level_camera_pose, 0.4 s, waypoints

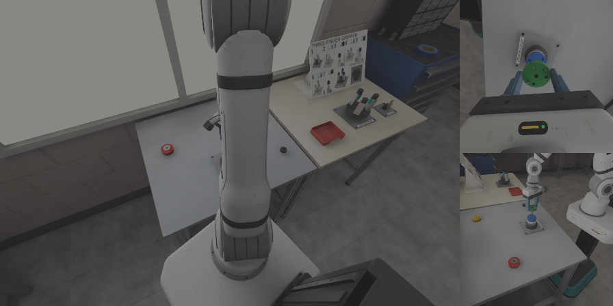R -4 599 507, 0 100 0, -73 0 69, 57. Camera 755, 0 80 60, 100 0 0
R499650377500600500427500569057

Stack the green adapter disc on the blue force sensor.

R499652377500600500427500569045
